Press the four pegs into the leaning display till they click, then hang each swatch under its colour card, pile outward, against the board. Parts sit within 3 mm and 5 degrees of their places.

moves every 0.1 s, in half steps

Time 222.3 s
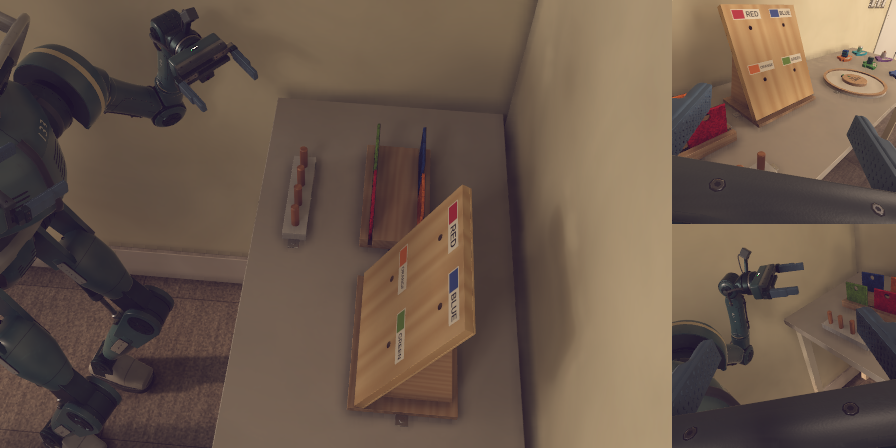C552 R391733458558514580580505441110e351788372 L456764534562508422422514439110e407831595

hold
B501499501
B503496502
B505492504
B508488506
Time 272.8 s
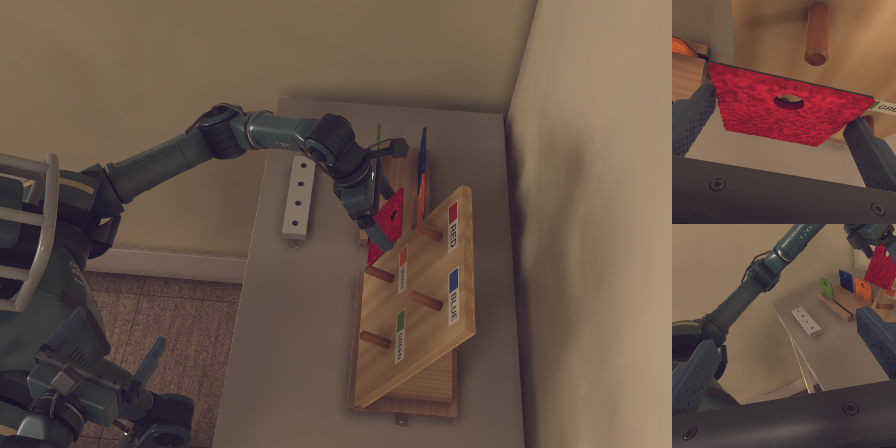C552 R435733386533514593594505466110e421788292 L531769459546588496491500400103e458760504

L502486480
hold
L500500500500500500500
hold
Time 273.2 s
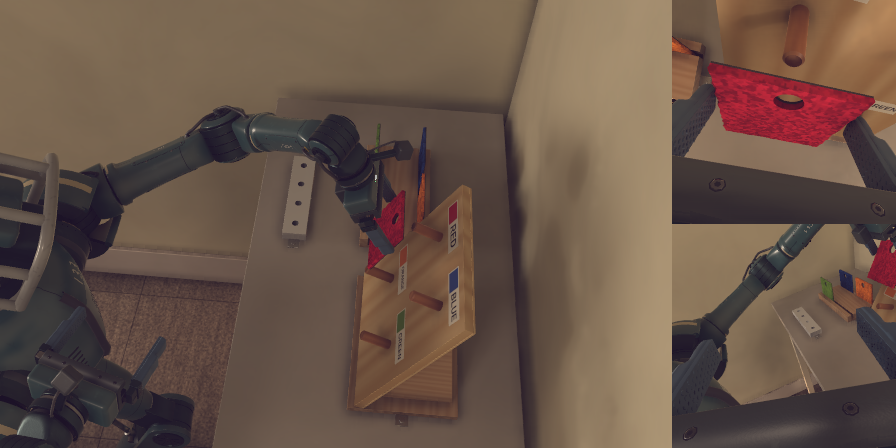C552 R435733386533514593594505466110e421788292 L531767456545589496491500400103e459758501

L503502500
L513508501501500501500
L524516500
L528518499
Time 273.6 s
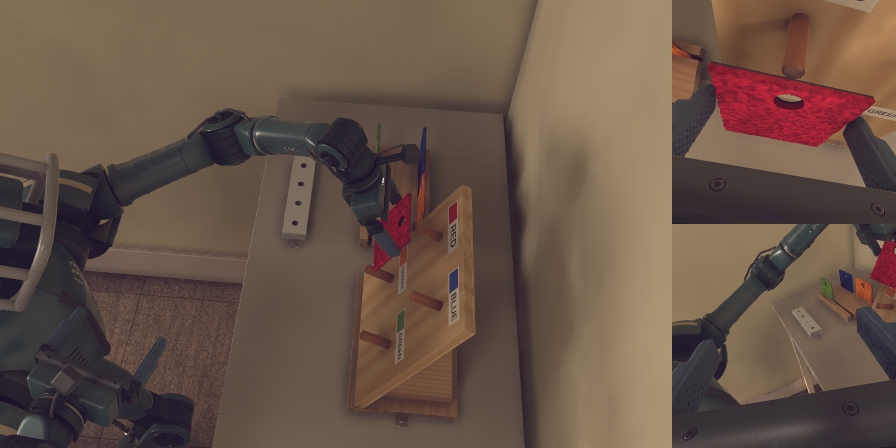C552 R435733386533514593594505466110e421788292 L534769456544590496491501400103e460759499

L527514497
L528512499
L530516497
L535520497
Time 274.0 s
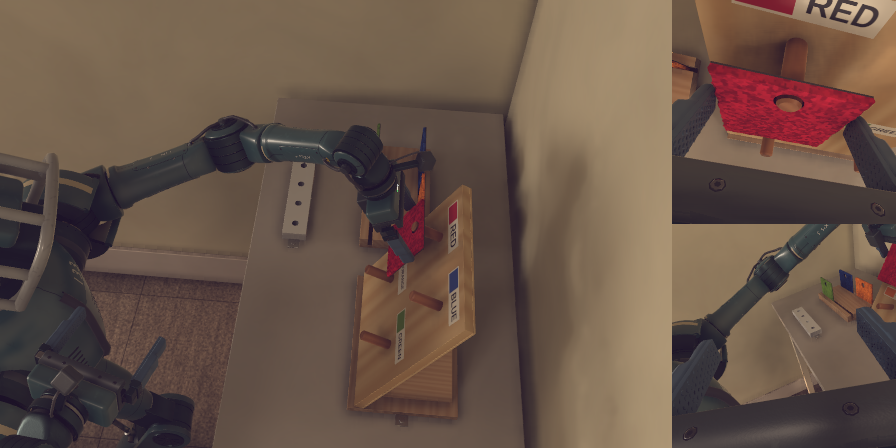C552 R435733386533514593594505466110e421788292 L540772455544590496491501400103e461759495

L539522495
L537520496
L530516497500500500500
L523514499
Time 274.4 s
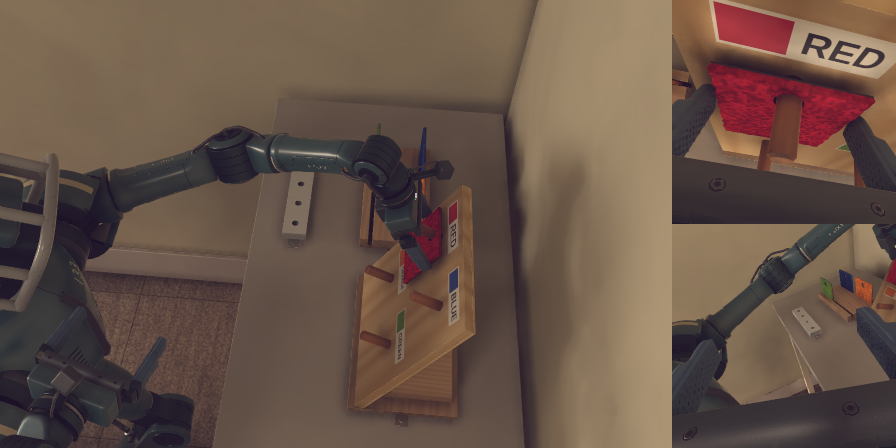C552 R435733386533514593594505466110e421788292 L548776455544590496491500400103e463759489

L515510498
hold
hold
hold
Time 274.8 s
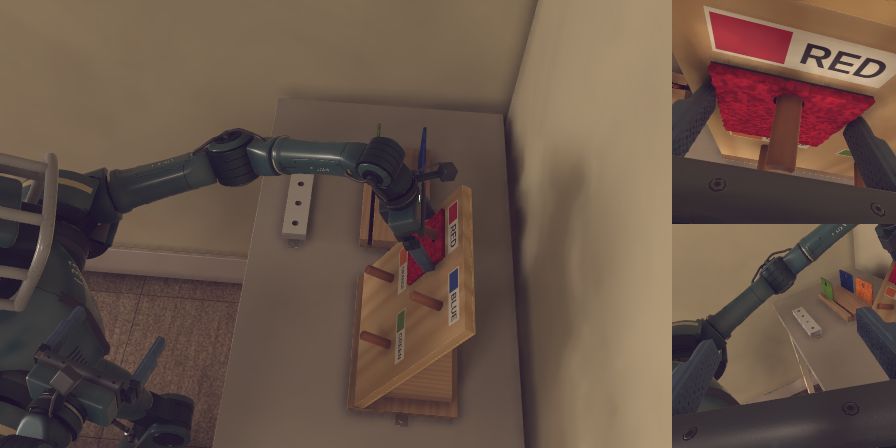C552 R435733386533514593594505466110e421788292 L549777455544590496491501400103e464759487

L503504500500500500510
L500502500
hold
L499500504
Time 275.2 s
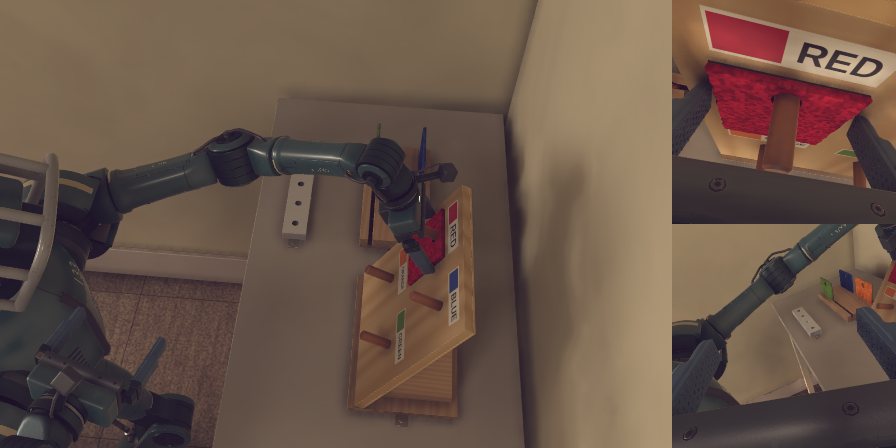C552 R435733386533514593594505466110e421788292 L549777454544590497491501400110e464759487

L482492505
L461482507
L449484529498502496500
L447498557498500490500
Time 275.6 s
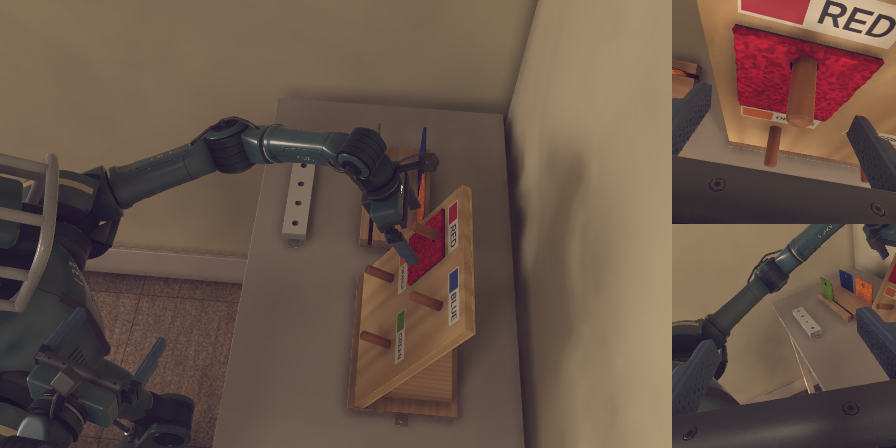C552 R435733386533514593594505466110e421788292 L542774457545589496490501400110e461760496

L460520580498500487500
L474534590498500487500
L481538594499500486500
L480538596499500486500
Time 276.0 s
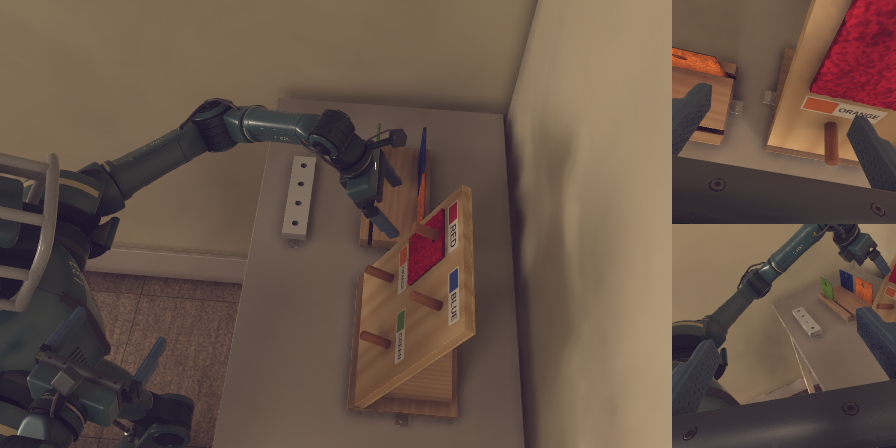C552 R435733386533514593594505466110e421788292 L535781478556583495491501400110e452769517

L480540596498500485500
L481540594498500485500
L480540596499500486500
L480538596499500486500e418516560
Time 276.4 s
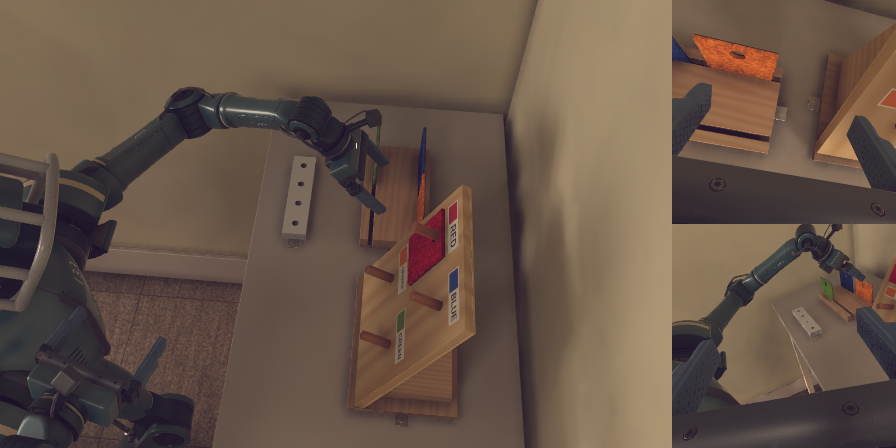C552 R435733386533514593594505466110e421788292 L531789496563577494491500400110e436777533

L481538594498500485500
L480538593498500485500
L481540594499498483500
L481538594499500483500
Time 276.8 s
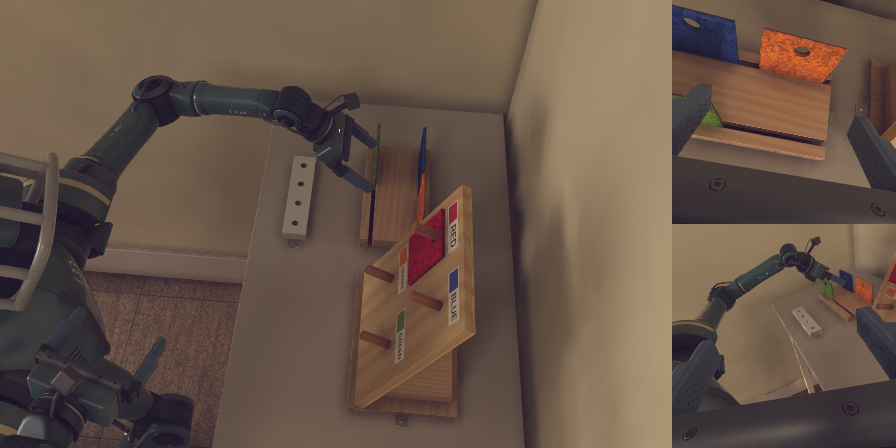C552 R435733386533514593594505466110e421788292 L526798519573568494491500400110e418779543

L480538596499500486500
L480536596499500486500
L481536589499500486500
L482534581499500486500
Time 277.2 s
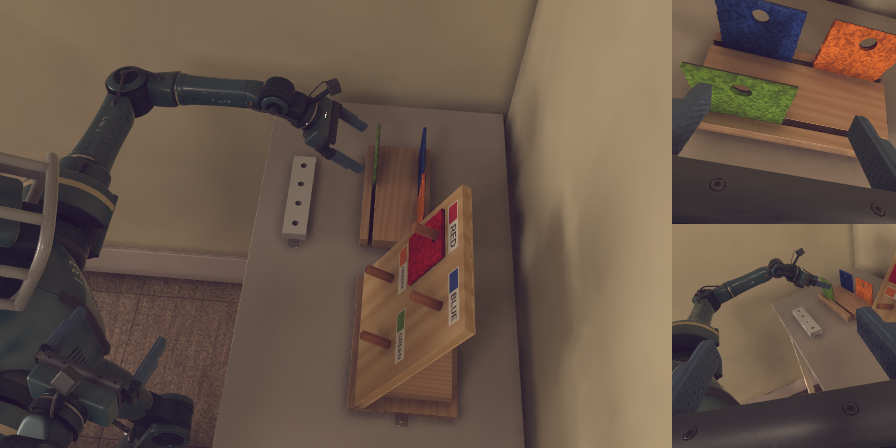C552 R435733386533514593594505466110e421788292 L522805536579560493491500400110e404777548

L486526566500498489500
L491518546498498493500
L495508520
L499502507
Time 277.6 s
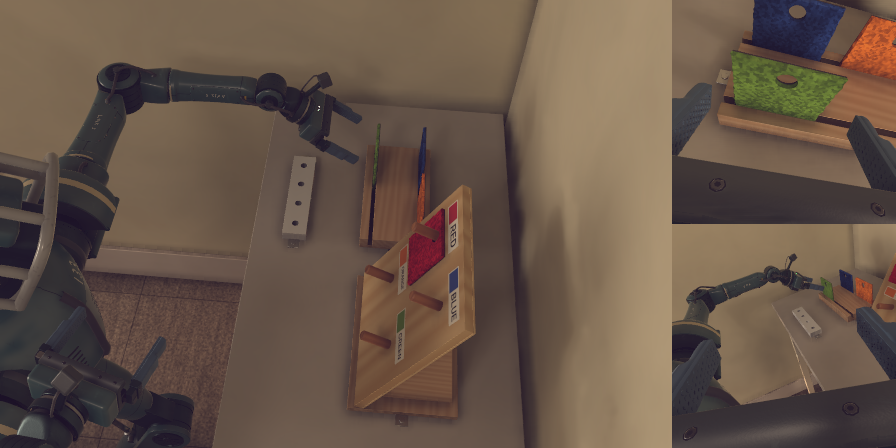C552 R435733386533514593594505466110e421788292 L520809547583556493492500400110e400775548

L500500500
hold
hold
hold
L515518498500502500500
